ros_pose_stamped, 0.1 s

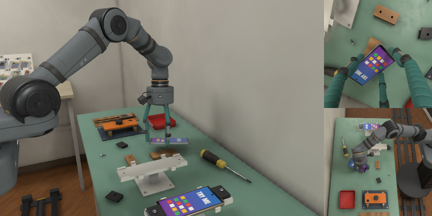R 614 102 901, -8 -13 -99, -88 48 1, 83. Base. Camera 241 -630 1307, 44 84 -33, 88 -47 -2
pose: {position: {x: 0.6137, y: 0.1018, z: 0.9006}, orientation: {x: 0.507, y: -0.858, z: 0.036, w: 0.069}}
gripper: {position: 0.0832}
base: {forward: 0.0000, left: 0.0000, turn_left: 0.000}

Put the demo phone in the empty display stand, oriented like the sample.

pose: {position: {x: 0.5823, y: 0.0658, z: 0.9274}, orientation: {x: 0.550, y: -0.834, z: 0.017, w: 0.052}}
gripper: {position: 0.0736}
